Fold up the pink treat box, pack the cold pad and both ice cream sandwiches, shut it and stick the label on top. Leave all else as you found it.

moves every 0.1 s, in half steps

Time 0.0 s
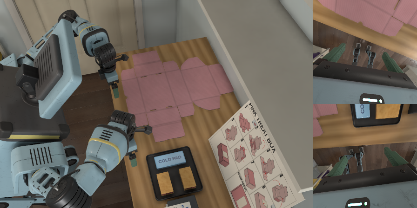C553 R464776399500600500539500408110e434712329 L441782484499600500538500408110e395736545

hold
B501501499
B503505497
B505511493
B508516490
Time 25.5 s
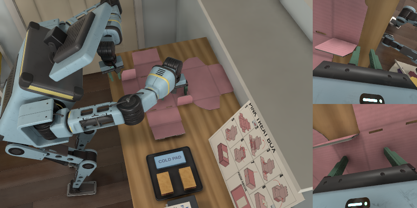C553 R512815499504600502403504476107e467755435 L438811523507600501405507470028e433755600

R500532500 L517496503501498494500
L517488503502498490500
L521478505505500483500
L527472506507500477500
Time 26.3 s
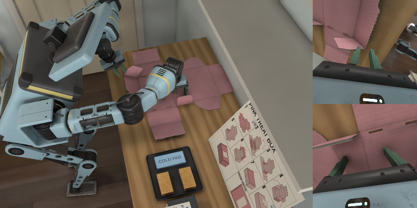C553 R512815499501600502403502476107e467756436 L446803525532595508410533470027e433747598

L562488511497480478500
L562494511493478491500
L560502509491480497500
L552510510491484497500
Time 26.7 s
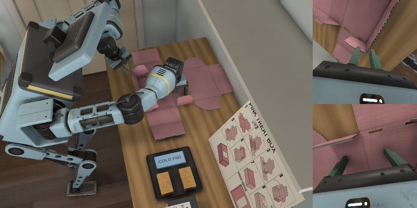C553 R512815499501600501403502476107e467756436 L460799528543590511422543454028e432747599

L536508513495490497500
L522502513497496496540
R500522502 L516500496498500500540
R500516500 L513506470497498507540
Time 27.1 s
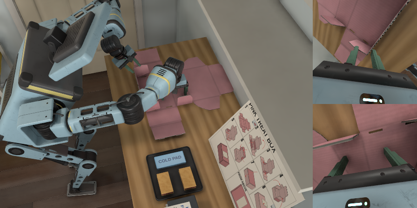C553 R512815499501600501403501476107e467755436 L465799529544589511425543450045e432748600

R500514500 L514522449487486522539
L515540441479472536500
L516556445478462540500
L514570449478458544500
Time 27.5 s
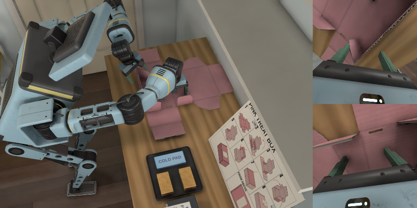C553 R512815499503600502403503476107e467755435 L469801518526596508430525433086e439751589

L518594457477458548500e527564463
L528578471480460542500e516554475
L514536488490474524500
L505514495
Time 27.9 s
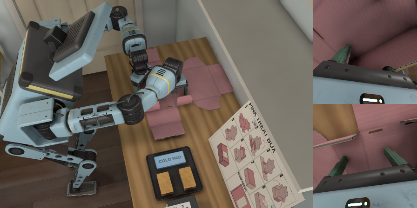C553 R512815499502600501403502476108e467755435 L472816511498600500447499415084e444760583

hold
R502516502
L502504500
R502514502 L502516502
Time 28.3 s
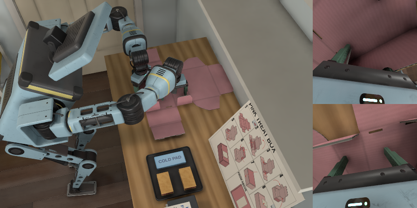C553 R512815499502600501403502476108e467755435 L471816511498600500448498415084e444761583

R502508502 L502528502
R502494502 L502530502
R508478499 L502534502
R534468487500500500500
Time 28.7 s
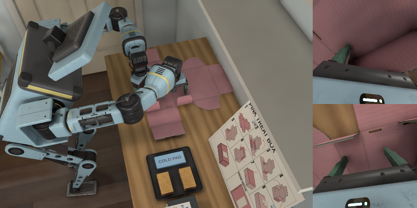C553 R513811499504600501403504476108e467754435 L472818511500600501448501415083e444762582

R561470474499500504500
R563480464497500507500
R543492449499500504500 L502532500
R522500444
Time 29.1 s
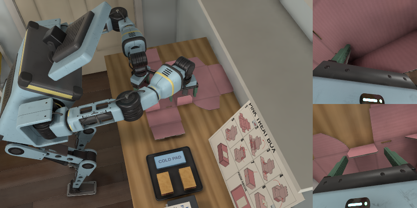C553 R523807489501600500403501476108e467754438 L472818511500600502448502415084e444761582

R502506461
R488508486
R485500496
R490486498
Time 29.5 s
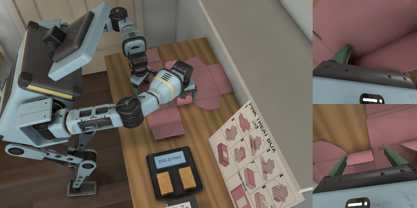C553 R521807485501600501403502476109e467753430 L472818511500600502448502415084e444761582

R485476496
R479472495
R471468494499500506500
R464470491498500510500
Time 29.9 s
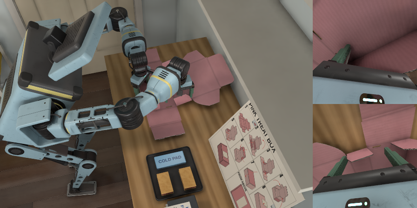C553 R516799484501600501403501476110e467748425 L472818511500600502448502415084e444761582

R458474490496500513500
R452482489496500513500e494480477
R449488488498498510500e493480469
R449496486498498510500
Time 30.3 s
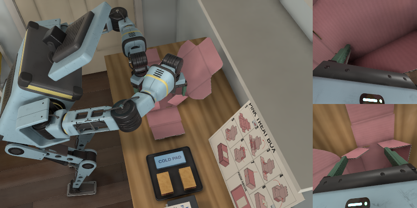C553 R506793482497600500403497476109e466743419 L472818511500600502448502415084e444761582

R449506488497500509500
R456514491497500507483
R469522493499500504500
R481528497501500504500
